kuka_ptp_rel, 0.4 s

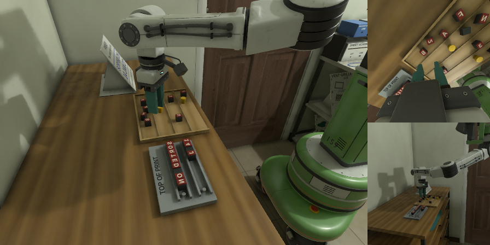R joints -54 69 91 79 -70 -86 5, 845 89 80, 0 0 -100, -51 -86 0, 29. Torso joints 533. Base. Camera 863 634 412, -15 -79 -59, -98 18 0

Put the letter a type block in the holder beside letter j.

PTP_REL {A1 7.65, A2 1.46, A3 1.87, A4 -4.30, A5 -2.33, A6 3.15, A7 33.26}
SET_torso({t1 -1.5})
